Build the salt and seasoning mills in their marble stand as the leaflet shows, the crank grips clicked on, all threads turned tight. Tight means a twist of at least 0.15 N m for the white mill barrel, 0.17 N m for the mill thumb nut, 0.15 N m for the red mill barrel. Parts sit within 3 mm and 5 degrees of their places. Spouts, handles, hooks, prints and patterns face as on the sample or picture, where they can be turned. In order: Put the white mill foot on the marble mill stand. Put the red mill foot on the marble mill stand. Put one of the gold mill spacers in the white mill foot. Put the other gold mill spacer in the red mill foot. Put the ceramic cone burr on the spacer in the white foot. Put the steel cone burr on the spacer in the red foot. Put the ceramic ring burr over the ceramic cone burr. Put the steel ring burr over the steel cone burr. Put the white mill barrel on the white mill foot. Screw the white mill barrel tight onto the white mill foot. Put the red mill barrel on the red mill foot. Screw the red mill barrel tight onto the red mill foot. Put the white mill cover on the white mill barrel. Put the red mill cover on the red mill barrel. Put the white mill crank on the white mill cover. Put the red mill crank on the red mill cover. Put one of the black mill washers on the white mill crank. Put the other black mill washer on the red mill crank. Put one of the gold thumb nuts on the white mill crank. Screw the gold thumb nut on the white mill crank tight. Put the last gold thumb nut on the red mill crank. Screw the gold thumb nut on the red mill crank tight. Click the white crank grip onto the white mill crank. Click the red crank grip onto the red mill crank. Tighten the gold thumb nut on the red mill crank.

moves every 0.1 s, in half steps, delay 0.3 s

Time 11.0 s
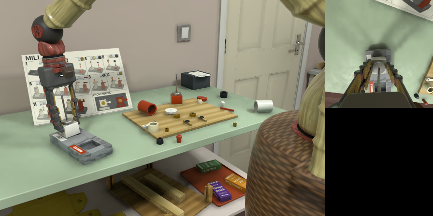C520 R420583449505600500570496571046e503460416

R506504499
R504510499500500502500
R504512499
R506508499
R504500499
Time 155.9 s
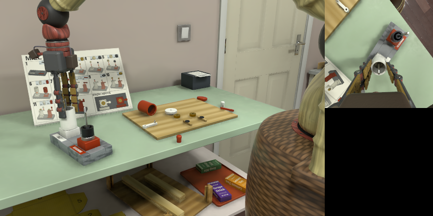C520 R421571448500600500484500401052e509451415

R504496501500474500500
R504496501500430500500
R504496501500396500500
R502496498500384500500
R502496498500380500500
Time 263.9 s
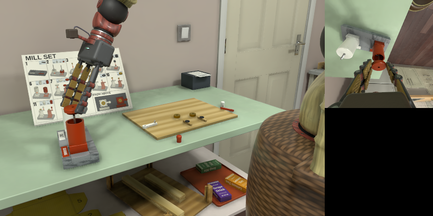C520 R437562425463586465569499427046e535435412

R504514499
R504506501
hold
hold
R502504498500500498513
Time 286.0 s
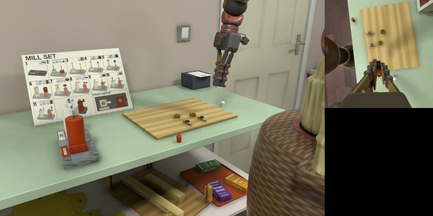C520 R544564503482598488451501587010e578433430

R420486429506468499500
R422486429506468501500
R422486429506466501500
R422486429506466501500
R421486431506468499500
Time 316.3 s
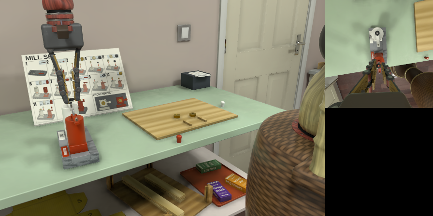C520 R435553424500600501592500540015e528439400

R504496501
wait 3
R505510497
R508524494
R508528494
R505520497
R504518499
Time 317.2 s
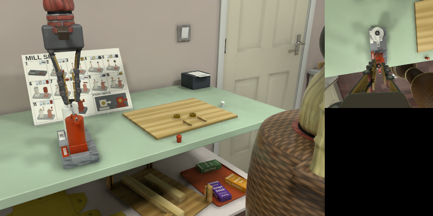C520 R435556424500600501592500540015e528440400

R504520499
R504518499
R502512500
R502506498
hold
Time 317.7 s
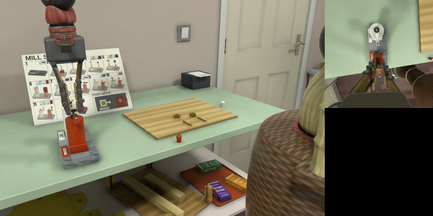C520 R435562424500600501592500540015e526442400

R504496499
hold
hold
hold
R502496500500500500513
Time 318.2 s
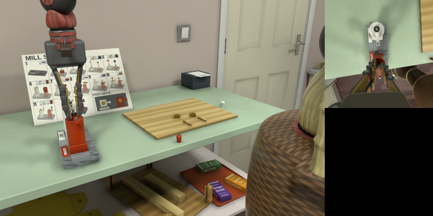C520 R435563424500600501592500540015e526443400

hold
hold
hold
hold
hold
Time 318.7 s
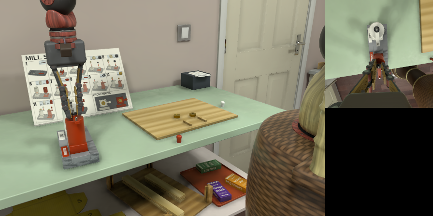C520 R435563424500600501592500540015e526443400

hold
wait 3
R504470499500500502512
R506444501500498502500
R518434512500488502500
R533450526500476500500
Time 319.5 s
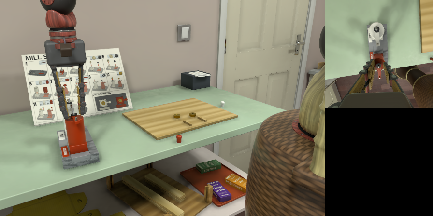C520 R435562424500600501592500540028e526442400

R550476544500466498500
R559498556500462498500
R565514560500462498500
R565518558500462500500
R563520555500462500500
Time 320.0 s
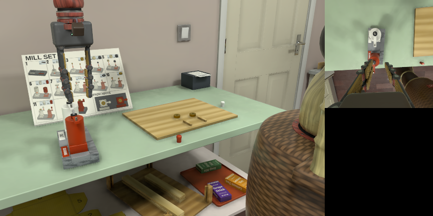C520 R444552432499600501581500559040e534436402

R562524553500462498500
R560522554500462498500
R560522554500462500500
R560522554500464500500
R562524553500464500500
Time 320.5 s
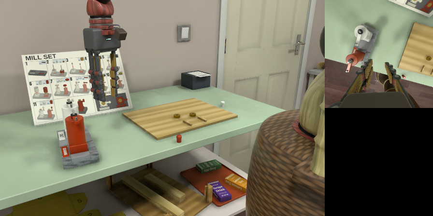C520 R459559446500600500557500582040e541435407

R560522554502462500500
R562522555502462500500
R562522555502462498500
R560522554500464498500
R560524554500464498500
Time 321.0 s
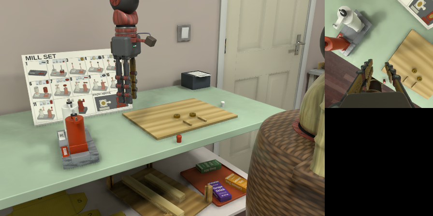C520 R474565461499600499527501596040e546435413

R560524554500462500500
R562524555502462500500
R563522555502462500500
R563524555502462500500
R563524557500460500500
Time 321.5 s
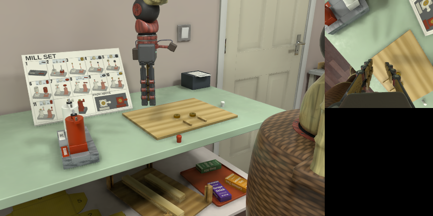C520 R488572475500600499494501600040e550437420

R563524557500460498500
R559524556502462498500
R548528543502468500500
R534528530502474500500
R521522515500482500500
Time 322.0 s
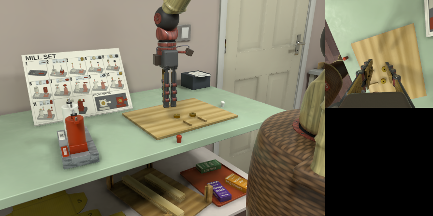C520 R502578488500600499464501593040e554440429

R509514504500490500500
R502504500502496500500
R502500498
hold
Re498518500
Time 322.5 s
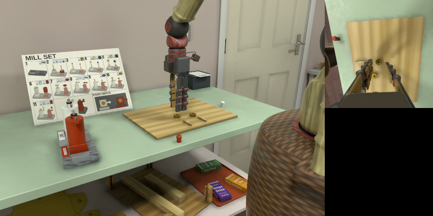C520 R508585494500600499448501585040e554443433

hold
hold
R500510498
R501524496
R503530497
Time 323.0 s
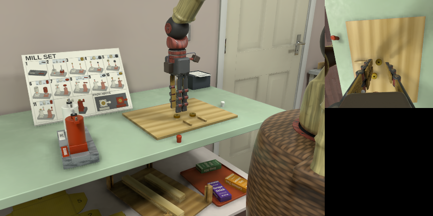C520 R508585494500600500448500585040e555444432

R502524498
R504518499500500500500
R502510498
R502502500
hold
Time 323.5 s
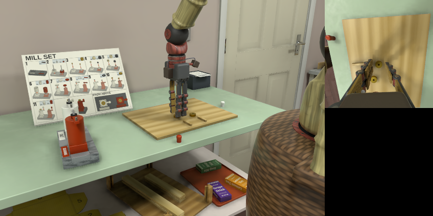C520 R508591494500600499448501585040e553447435

hold
R502496500500500500480
hold
hold
R502498498
hold
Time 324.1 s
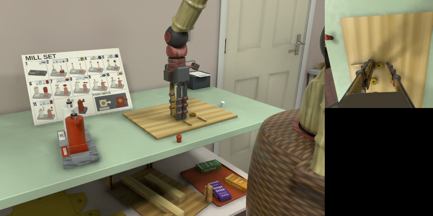C520 R508592494500600499448501585037e552447435

hold
hold
hold
R502470498500490500497
R500442498500480500500
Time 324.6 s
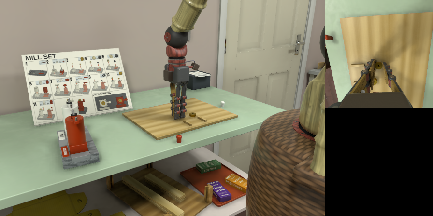C520 R508592494500600499448501585023e552448435

R491412494502470502500e517468469
R485406486500464500500
R469404481500462500500
R454410475498460500500
R441430468498462500500
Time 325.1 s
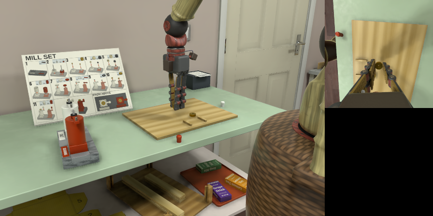C520 R506578492500600500433500574023e556441428

R434446465500464500500
R429462461500464500500
R427470459500464500500
R427478459498464502500
R425480459498464502500
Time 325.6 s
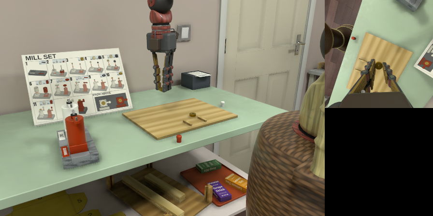C520 R489561483501600500411501545022e553435421

R425480459500466502500
R426480457500466502500
R426478457500466502500
R428480457500464502500
R425480459500464502500
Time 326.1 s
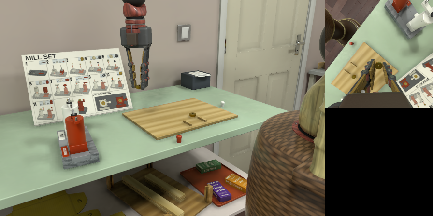C520 R471557474501600500402501519022e545436418

R425480459498466502500
R424480456498464502500
R420480455500462502500
R416478453500462502500
R416478453500462502500
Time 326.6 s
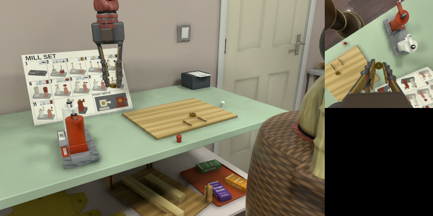C520 R451553463501600500401501488022e535439415

R422482456500464502500
R433488460500468502500
R451496471500474502500
R467504480500480502500
R486508491500488502500
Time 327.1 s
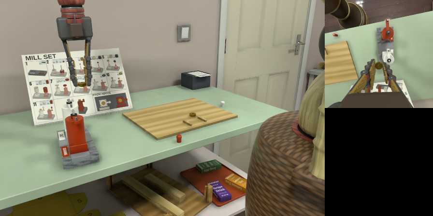C520 R430549451501600500410501457022e522445412

R497504497500490502500
R502500498500474502500
R504498499500454500500
R504496499500442500500
R502496500500444500500
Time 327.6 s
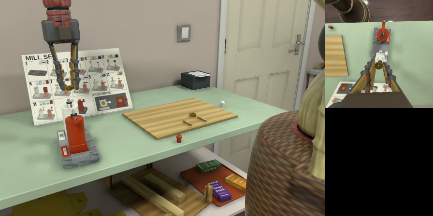C520 R425551449500600500418500442022e519447412

R502496500500464502500
R504496499
hold
hold
R502496498500500500500
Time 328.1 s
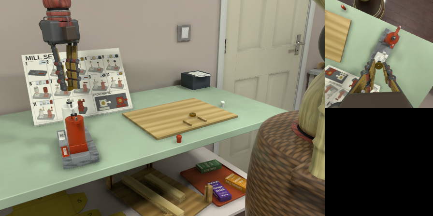C520 R425551449500600500444500417022e519447412

hold
hold
R504496501
hold
hold
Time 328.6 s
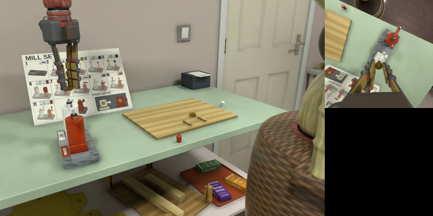C520 R425551449500600500444500417022e519447412

hold
R498510502
R493522505
R493528503
R498520502
R502516500
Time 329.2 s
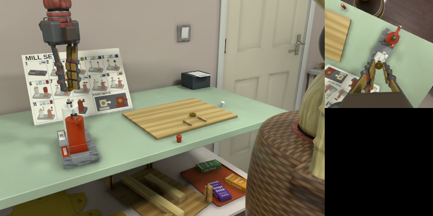C520 R425554449500600500444500417022e518449412

R504512499
R504512499
R502510498
R502506500
hold
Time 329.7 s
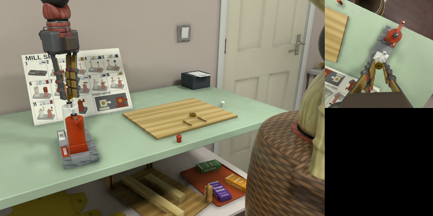C520 R424559449500600500444500417022e516451413

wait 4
R506498499
hold
hold
hold
R504498501500548500500
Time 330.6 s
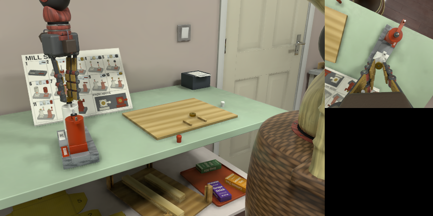C520 R424560449500600500444500417022e516452413

R504498501500594500500
R504498501500618500500
R504498501500620500500
R504498501500620500500
R504498501500620498500
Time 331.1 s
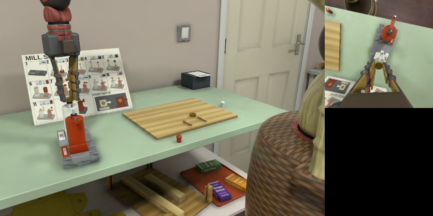C520 R424560449500600500411500455022e516451413

R504498501500618498500
R506498501500618500500
R506498501500618500500
R506498499500620500500
R504498499500620500500
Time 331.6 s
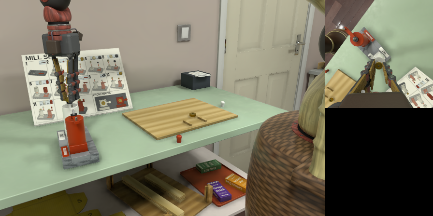C520 R424560450500600500411500546022e516451414

R504498499500620500500
R504498499500618500500
R504498499500618498500
R504498499500620498500
R504498499500620500500
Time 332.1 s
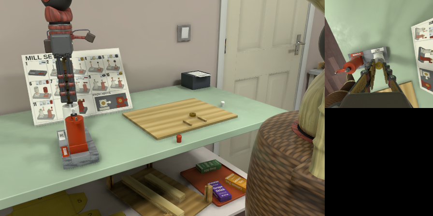C520 R424560450499600499495501600022e516451414

R505498497502618500500
R505498497502618500500
R505498497500620500500
R504498499500620500500
R504498499500620500500
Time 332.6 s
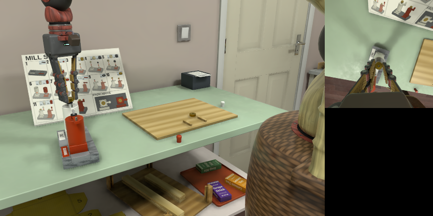C520 R424560449499600500589501545022e516450413

R502498498500618500500
R502498498500618500500
R502498498500618500500
R502498498500620500500
R502498498500620500500
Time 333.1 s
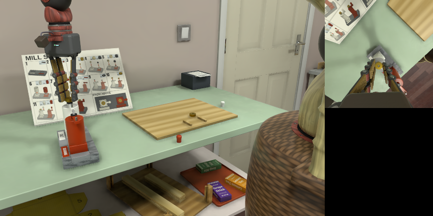C520 R424561449499600500589501455022e516450413

R502498498500620500500
R502498498500612500500
R504498499500572500500
R504498499502530500500
hold
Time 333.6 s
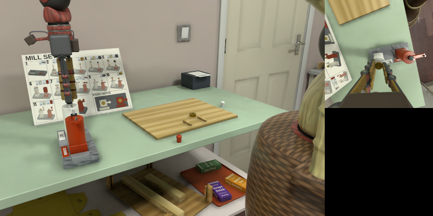C520 R424561449500600500505500400022e515450413

hold
R504498501500498500511
hold
hold
hold
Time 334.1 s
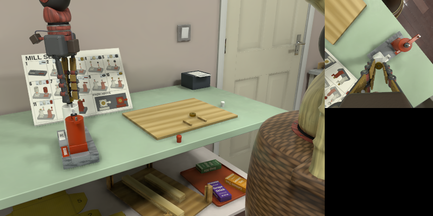C520 R424561449500600501483501402022e515450413

hold
hold
R502494498500492500500
R502494498500454500500
R502496498500410502500
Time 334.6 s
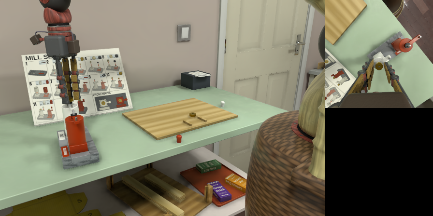C520 R424561450500600501483501401034e515450413

R502496498500386502500
R504496499500382500500
R504494499500382500500
R504496499500380500500
R502494500500380500500
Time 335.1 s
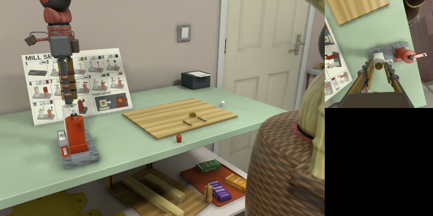C520 R424561449500600500543501410034e515450413

R502496500500380500500
R504496501500382500500
R504496499500382500500
R504494499500382500500
R504496499500380500500
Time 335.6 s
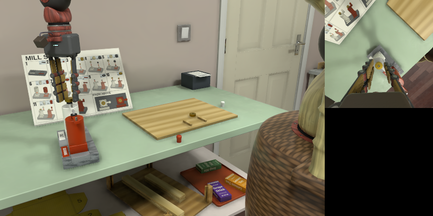C520 R424561449499600500600501493034e515450413

R504498499500380500500
R504498499500382500500
R504496501500382500500
R504496501500382500500
R502496500500380500500
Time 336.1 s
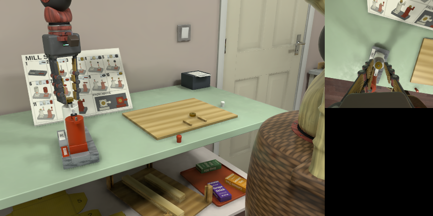C520 R424561449499600500556500583034e515449413

R502496498500380500500
R504496499500382500500
R504494499500382500500
R504494499500382500500
R502496500500380500500
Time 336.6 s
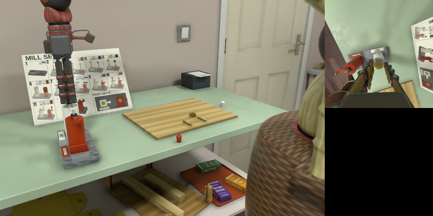C520 R424561449500600500457500590034e515449414

R502496500500380502500
R502496498500382502500
R504494499500382500500
R504496499500382500500
R502496500500380500500
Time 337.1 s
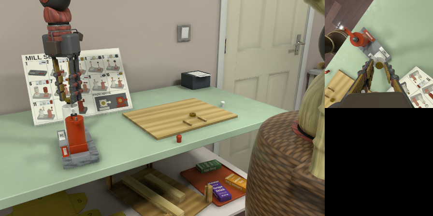C520 R424561450500600500400500508034e515449414

R504496501500388502500
R504496499500428500500
R504494499500470500500
hold
hold
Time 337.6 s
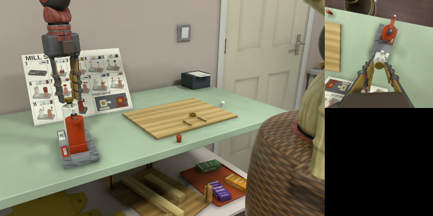C520 R424561450500600500442500419034e515449414

R504498499500502500487
hold
hold
hold
hold
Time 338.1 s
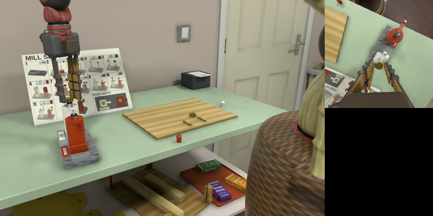C520 R424561449501600500444501417034e515449413

hold
hold
hold
R504494501500508502500
R504494501500546500500
